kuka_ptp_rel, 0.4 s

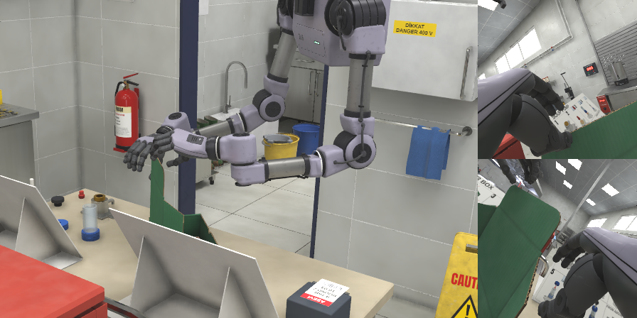R joints 6 5 67 -94 45 87, 540 -105 219, 39 42 -82, 60 56 57, 64, tips 15 8 124, 24 86 126, 5 86 126, -14 86 122, -36 86 109. L joints -6 3 93 -95 27 113, 522 112 332, 57 -49 -66, -71 11 -69, 34, tips 15 -22 124, 23 -71 125, 5 -71 125, -13 -72 122, -33 -72 109. Torso joints 792. Base. Camera 806 1745 857, -27 -91 -30, -96 28 4

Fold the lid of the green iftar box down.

R: PTP_REL {A1 -0.30, A2 -0.99, A3 -1.52, A4 0.88, A5 -0.54, A6 -2.51}
R: GRIP(64.2)
L: PTP_REL {A1 0.09, A2 -1.65, A3 -4.16, A4 7.02, A5 -0.09, A6 -9.64}
L: GRIP(29.3)
L: SET_thumb({thumb_x -0.1, thumb_y -4.2, thumb_z -0.2})
L: SET_index({index_x -0.3, index_y 2.9, index_z -0.2})
L: SET_middle({middle_x 0.0, middle_y 0.9, middle_z 0.0})
L: SET_ring({ring_x 0.2, ring_y 3.7, ring_z -0.1})
L: SET_little({little_x 0.3, little_y 2.6, little_z 0.0})
